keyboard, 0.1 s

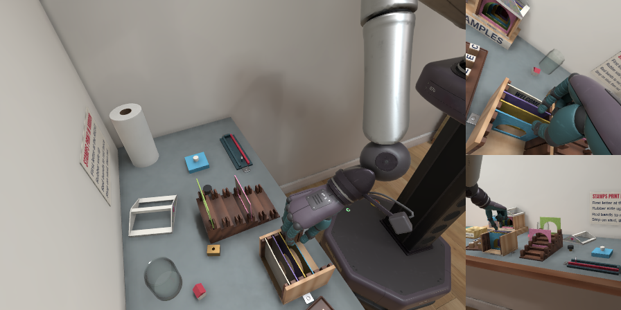R 107 503 262, -16 99 -3, -96 -17 -23, 5, tips 15 33 124, 16 61 126, 6 44 73, -10 40 66, -22 39 59. Base. Camera 628, -5 68 73, 100 7 0

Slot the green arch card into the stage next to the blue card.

> a18 r8 w10 x1
